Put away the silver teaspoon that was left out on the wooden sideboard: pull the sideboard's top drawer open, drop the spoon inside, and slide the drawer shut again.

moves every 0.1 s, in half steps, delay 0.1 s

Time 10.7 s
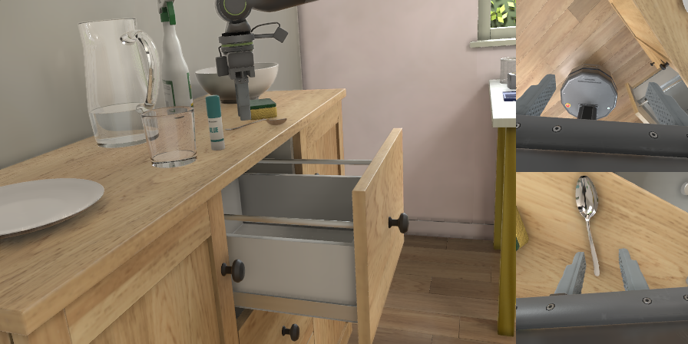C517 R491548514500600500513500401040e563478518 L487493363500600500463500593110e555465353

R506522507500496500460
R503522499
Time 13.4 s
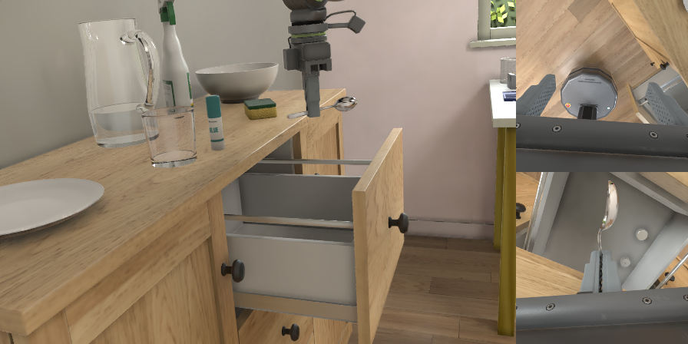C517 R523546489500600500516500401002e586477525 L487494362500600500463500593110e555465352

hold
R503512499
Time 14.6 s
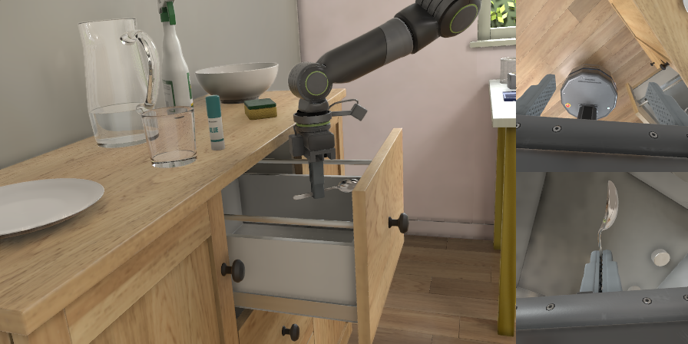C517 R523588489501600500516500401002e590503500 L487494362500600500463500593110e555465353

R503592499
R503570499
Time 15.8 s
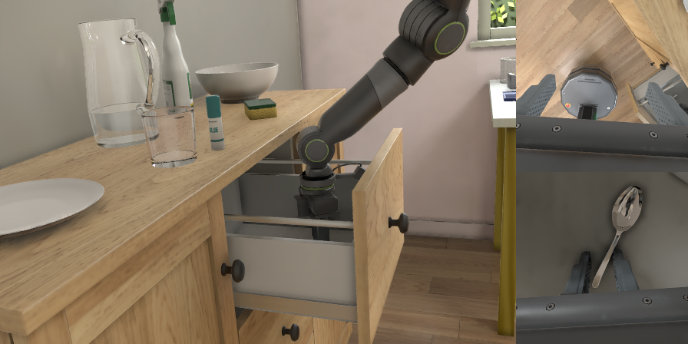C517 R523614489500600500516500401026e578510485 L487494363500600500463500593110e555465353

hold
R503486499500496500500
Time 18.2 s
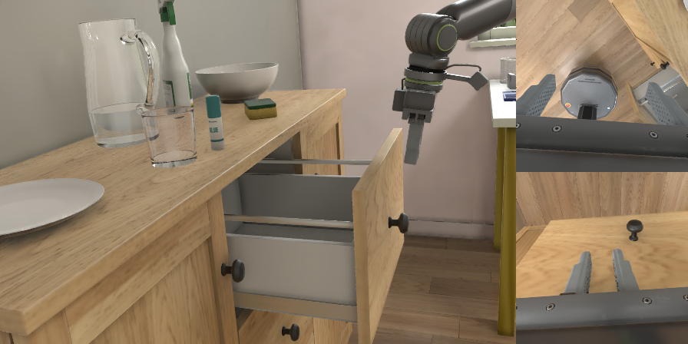C517 R564569479485599506464500407026e638491499 L487494362500600500463500593110e554465352

hold
hold
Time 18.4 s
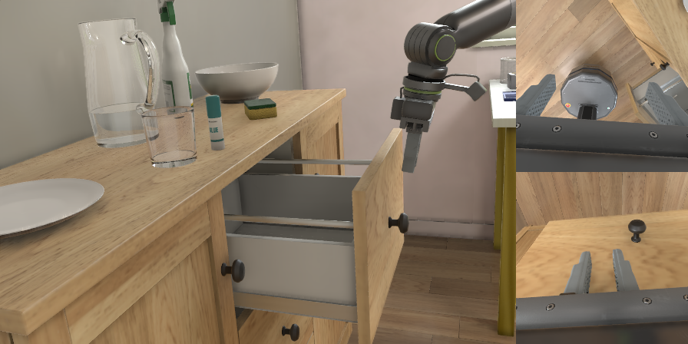C517 R564572479484599506463500407026e638492498 L486494363500600500463500593110e554465352

hold
R489498504501500503500
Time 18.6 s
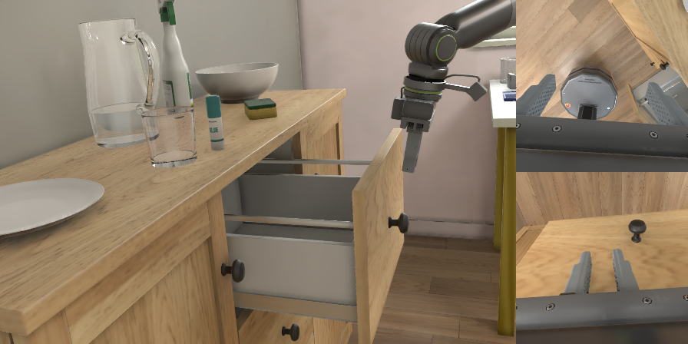C517 R564572479484598506463500407026e638492498 L487494363500600500463500593110e555465353

R473498510502500505500
R459500516503500508500
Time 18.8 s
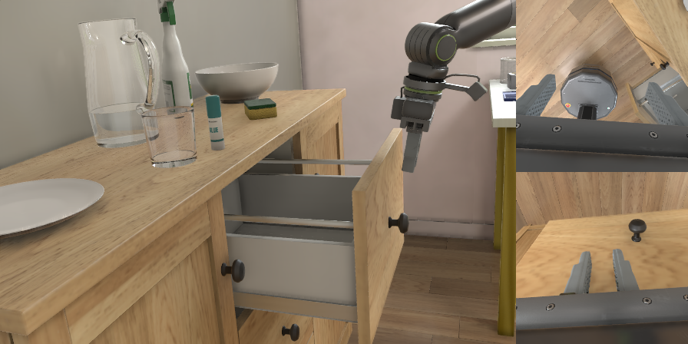C517 R563571479483598507463500407026e637492498 L487494363500600500463500593110e555465353

R449500520504500511500
R430502527506500516500
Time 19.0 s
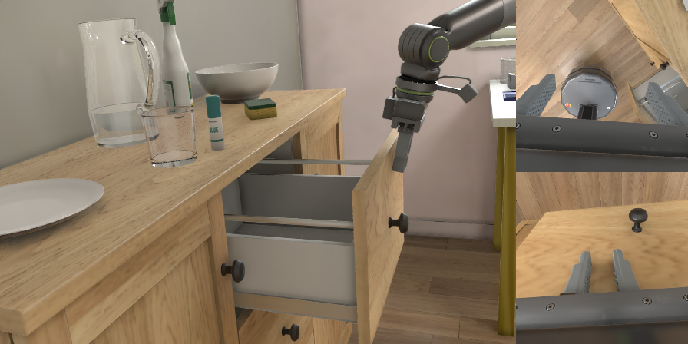C517 R559572481481598507462500407026e634493500 L487494363500600500463500593110e555465352

R414502533507500519500
R405502538509500519500
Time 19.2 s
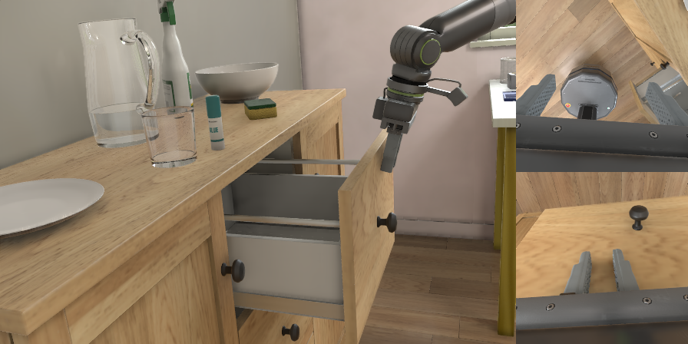C517 R553572483477597509462500407026e630493502 L487493362500600500463500593110e555465352

R404502537509500519500
R405502538509500519500
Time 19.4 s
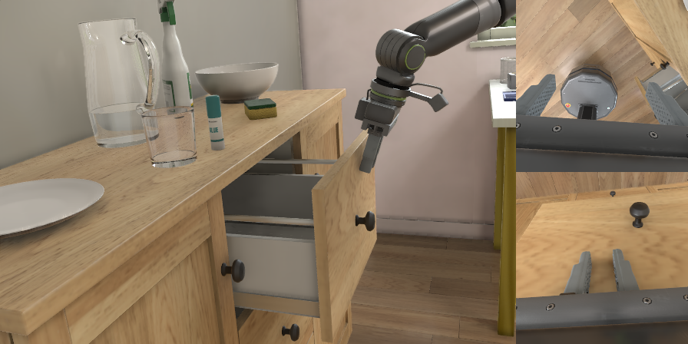C517 R544572487471595512462500407026e624495505 L487493362500600500463500593110e554464352

R408502537509500519500
R411500536509500519500
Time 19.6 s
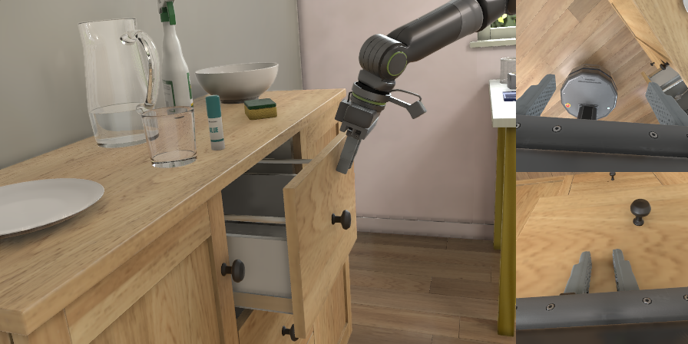C517 R534573491465592514462500407026e618496506 L487494363500600500463500593110e554464352

R415500531509500519500
R428500526506500516500
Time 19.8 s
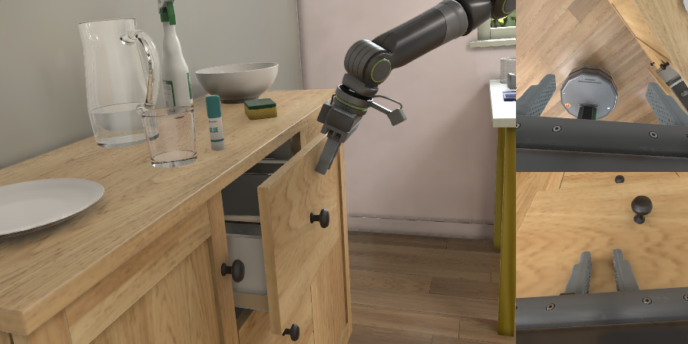C517 R524573495459589517462500407026e612497507 L487494362500600500463500593110e554465352

R444498520504500511500
R458498516503500508500
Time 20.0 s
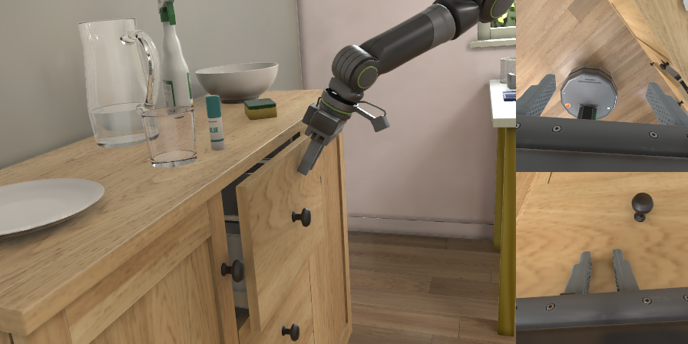C517 R517573498454587519462500407026e607498507 L487494363500600500463500593110e554465352

R465496513
R469496510
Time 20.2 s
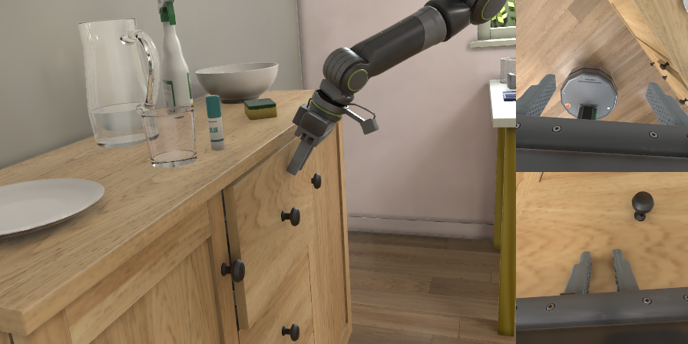C517 R512574500452585520462500407026e604498507 L487494362500600500463500593110e554465353

R472496509
R480496506
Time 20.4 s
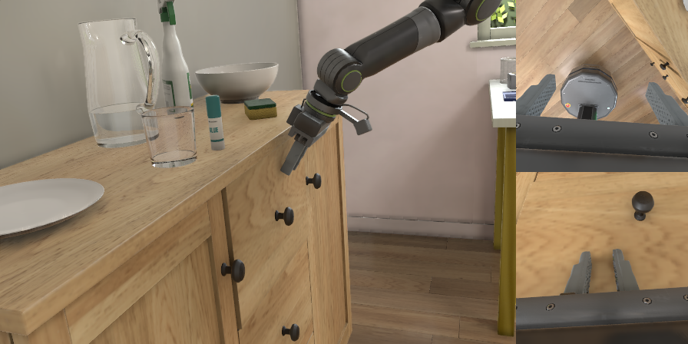C517 R509574501452585520462500407026e602498507 L487494362500600500463500593110e555465352

hold
hold
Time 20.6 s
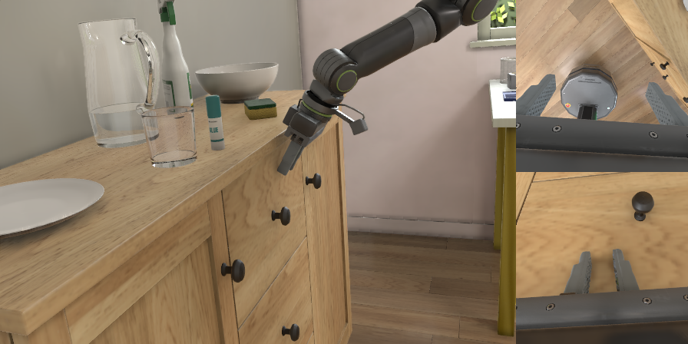C517 R509574502452586519462500407026e600498507 L487493362500600500463500593110e555465353

hold
R499492497
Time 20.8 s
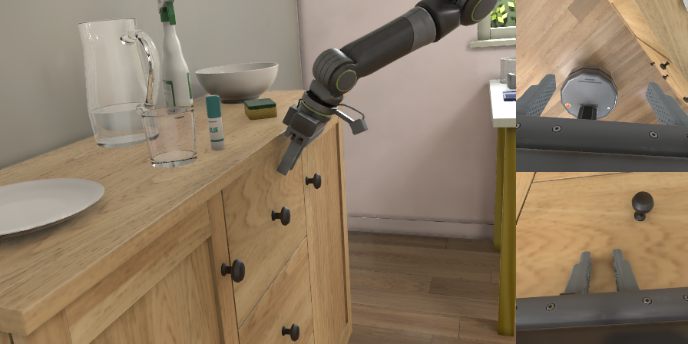C517 R509574502452586519462500407026e600498507 L487493362500600500463500593110e555465352

R514486493503500503540
R536472484501500503540
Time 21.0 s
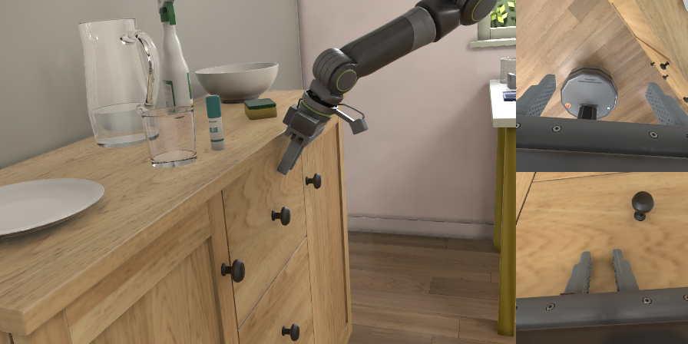C517 R508573501452585520462500407026e601498507 L487494363500600500463500593110e554465353

R557456476499500502540
R563444474500500500540
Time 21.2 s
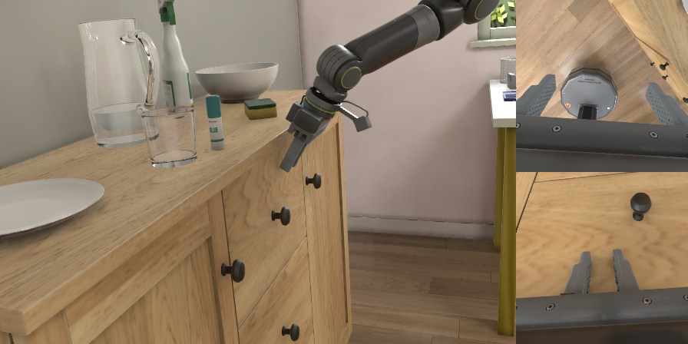C517 R511571500451585520462500407029e604497508 L486494363500600500463500593110e554465353

R557444478502500501540
R540458485502500501532
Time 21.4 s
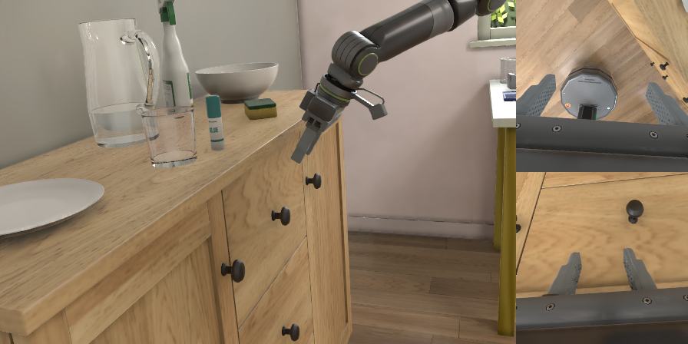C517 R518565497451585520462500407058e610494511 L487493363500600500463500593110e555465353

R524474491500500500500
R510488493
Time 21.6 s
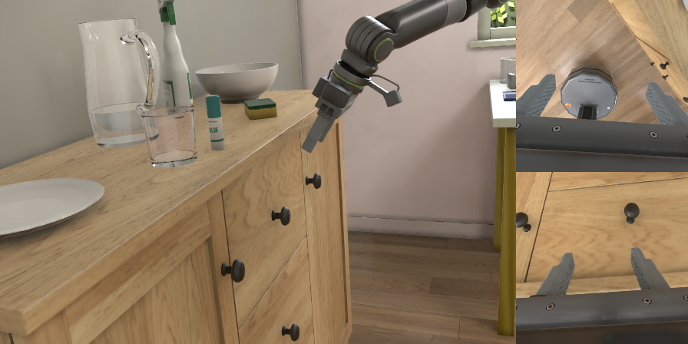C517 R523560496451585520462500407076e614491512 L487493362500600500463500593110e555465353

R503496497
hold
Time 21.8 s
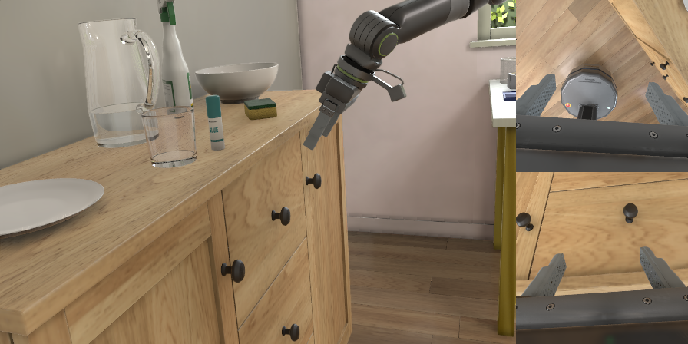C517 R524558495451585520462500407090e615490513 L487494363500600500463500593110e555465352

hold
hold
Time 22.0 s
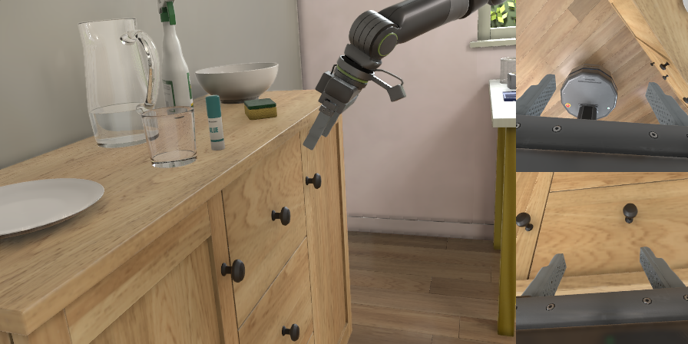C517 R524558495451585520462500407090e615490513 L487494363500600500463500593110e555465352

hold
hold
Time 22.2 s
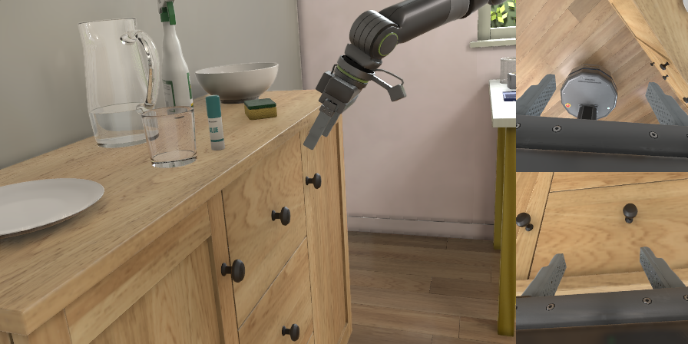C517 R524558495451585520462500407090e615490513 L487494363500600500463500593110e555465352

hold
hold
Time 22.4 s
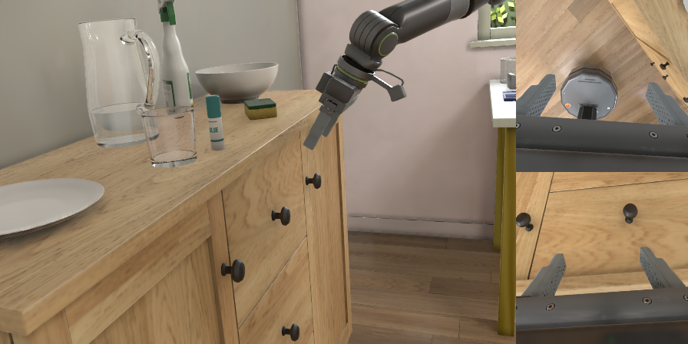C517 R524558495451585520462500407090e615490513 L487494363500600500463500593110e555465352

hold
hold
